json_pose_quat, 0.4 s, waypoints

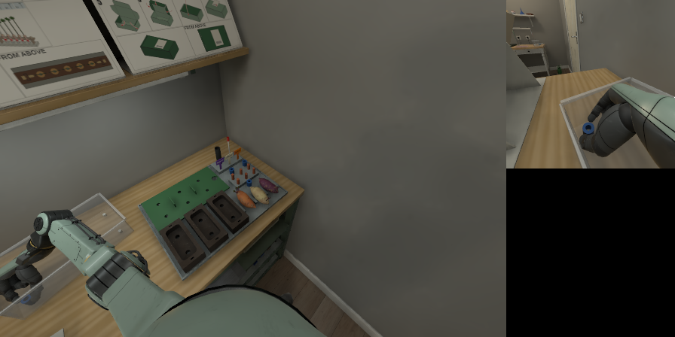R 434 624 36, -56 9 -82, 16 99 1, 18, tips 20 30 149, 20 81 150, 8 53 84, -14 50 74. Base. Camera 108 -21 748, 68 -19 -71, -27 -96 0
{"arm": {"position": [0.434, 0.624, 0.036], "rotation": [0.297, -0.073, -0.952, -0.026], "gripper": 0.018, "thumb": [0.020, 0.030, 0.149], "index": [0.020, 0.081, 0.150], "middle": [0.008, 0.053, 0.084], "ring": [-0.014, 0.050, 0.074]}, "base": [0.000, 0.000, 0.000]}

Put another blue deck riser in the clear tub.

{"arm": {"position": [0.452, 0.608, 0.081], "rotation": [0.276, -0.067, -0.959, -0.024], "gripper": 0.019, "thumb": [0.020, 0.029, 0.149], "index": [0.020, 0.082, 0.150], "middle": [0.008, 0.052, 0.089], "ring": [-0.014, 0.048, 0.079]}}
